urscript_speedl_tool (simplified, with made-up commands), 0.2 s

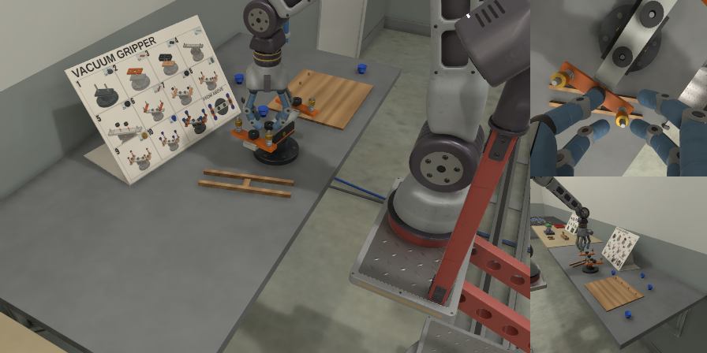R 5 594 903, 0 100 0, 100 0 0, 35, tips 19 -24 146, 18 28 146, -18 20 146, -18 -18 147. Base. Camera 750, 0 65 76, 100 0 0

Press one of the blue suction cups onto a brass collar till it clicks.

speedl(in_tool([0.251, -0.011, -0.022, 0.01, -0.01, 0.18]), a=5)
rq_move(159)
set_thumb([0.000, -0.008, 0.000])
set_index([0.000, 0.007, 0.000])
set_middle([0.000, 0.008, 0.000])
set_ring([0.000, -0.008, 0.000])
set_base([0.000, 0.000, 0.00])
